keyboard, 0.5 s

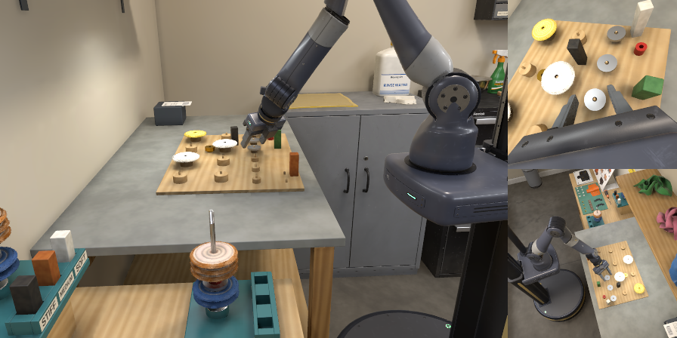R -8 359 1179, -35 77 54, 84 -1 55, 57. Base. Camera 1302, -1 36 93, 100 2 0

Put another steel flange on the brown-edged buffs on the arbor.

> d1 f9
